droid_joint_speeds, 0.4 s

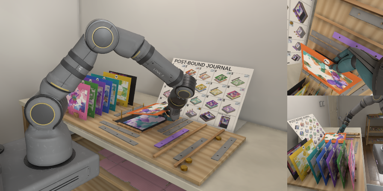R joints 43 29 7 97 42 64 51, 498 -124 928, 42 88 -22, 5 -27 -96, 0, tips 13 35 104, 18 43 105, 3 43 105. Torso joints 489. Base. Camera -279 -631 1254, 75 60 -28, 64 -77 5

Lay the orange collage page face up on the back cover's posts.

[0.00, 0.01, -0.01, 0.01, 0.00, 0.00, 0.01, 1.00, 0.000, 0.000, 0.000, 0.000, 0.000, 0.000, 0.000, 0.000, 0.000, 0.000, 0.000, 0.000, 0.000]
